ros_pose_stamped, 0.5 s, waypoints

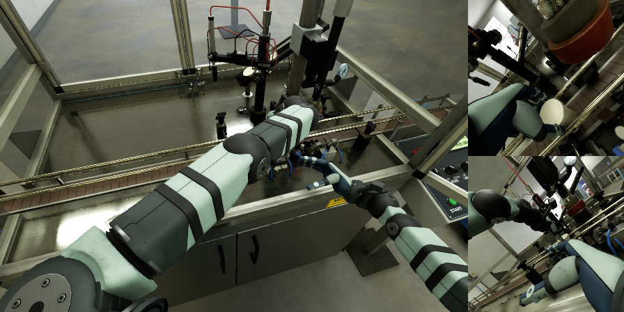R 562 60 119, -51 86 4, 86 51 0, 81, tips 13 -9 104, 18 87 105, 3 88 105, -10 88 102. L 724 200 77, 6 -3 -100, -71 -70 -2, 46, tips 13 -8 104, 18 -67 106, 3 -67 105, -10 -60 102. Camera 125 38 624, 58 33 -74, 49 -87 0
right_pose: {position: {x: 0.5622, y: 0.0602, z: 0.1186}, orientation: {x: -0.344, y: -0.603, z: -0.354, w: 0.627}}
right_gripper: {position: 0.0806}
right_thumb: {thumb_x: 0.0127, thumb_y: -0.0090, thumb_z: 0.1037}
right_index: {index_x: 0.0182, index_y: 0.0874, index_z: 0.1048}
right_middle: {middle_x: 0.0033, middle_y: 0.0875, middle_z: 0.1051}
right_ring: {ring_x: -0.0104, ring_y: 0.0877, ring_z: 0.1024}
left_pose: {position: {x: 0.7235, y: 0.2002, z: 0.0770}, orientation: {x: 0.922, y: -0.387, z: 0.031, w: 0.000}}
left_gripper: {position: 0.0463}
left_thumb: {thumb_x: 0.0126, thumb_y: -0.0081, thumb_z: 0.1044}
left_index: {index_x: 0.0183, index_y: -0.0670, index_z: 0.1056}
left_middle: {middle_x: 0.0031, middle_y: -0.0669, middle_z: 0.1049}
left_ring: {ring_x: -0.0100, ring_y: -0.0604, ring_z: 0.1025}

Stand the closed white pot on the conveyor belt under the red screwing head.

right_pose: {position: {x: 0.5625, y: 0.0609, z: 0.1181}, orientation: {x: -0.345, y: -0.604, z: -0.351, w: 0.626}}
right_thumb: {thumb_x: 0.0127, thumb_y: -0.0089, thumb_z: 0.1037}
right_index: {index_x: 0.0183, index_y: 0.0875, index_z: 0.1047}
right_middle: {middle_x: 0.0033, middle_y: 0.0872, middle_z: 0.1049}
right_ring: {ring_x: -0.0103, ring_y: 0.0878, ring_z: 0.1024}
left_pose: {position: {x: 0.7235, y: 0.2003, z: 0.0750}, orientation: {x: 0.922, y: -0.387, z: 0.031, w: 0.001}}
left_gripper: {position: 0.0489}
left_thumb: {thumb_x: 0.0124, thumb_y: -0.0070, thumb_z: 0.1044}
left_index: {index_x: 0.0183, index_y: -0.0680, index_z: 0.1057}
left_middle: {middle_x: 0.0030, middle_y: -0.0680, middle_z: 0.1049}
left_ring: {ring_x: -0.0100, ring_y: -0.0615, ring_z: 0.1025}
